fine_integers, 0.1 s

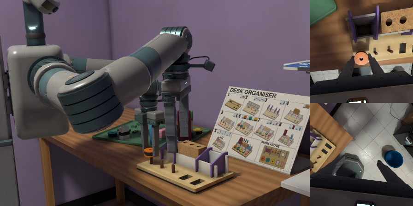R 349 -481 971, 0 0 -100, -63 -78 0, 128. L 435 -35 791, 0 0 -100, 30 -95 0, 51. Base. Camera -61 -1362 1269, 36 91 -20, 93 -37 -4
34871,-48110,97136,-29621,10450,-55,12800,43502,-3466,79120,-31027,-4815,67,5069,0,0,0

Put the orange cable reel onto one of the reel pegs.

34878,-48120,97131,-29620,10450,-66,12800,43489,-3535,78537,-31031,-4813,61,4000,11,-7,-2
